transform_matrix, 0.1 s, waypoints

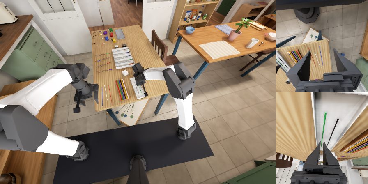R 499 -105 30, 53 8 -84, -14 99 1, 9. L 312 236 162, 2 2 -100, -3 100 2, 75. Camera 22 -12 692, 52 -9 -85, -17 -99 0
right matrix: -0.835 -0.136 0.533 0.499 -0.110 0.991 0.080 -0.105 -0.539 0.008 -0.842 0.030; gripper: 0.009
left matrix: -0.999 -0.027 0.021 0.312 -0.026 0.999 0.022 0.236 -0.022 0.021 -1.000 0.162; gripper: 0.075

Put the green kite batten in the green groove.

right matrix: -0.831 -0.153 0.536 0.501 -0.122 0.988 0.093 -0.103 -0.543 0.012 -0.839 0.028
left matrix: -0.999 -0.039 0.020 0.312 -0.038 0.999 0.022 0.235 -0.021 0.022 -1.000 0.162
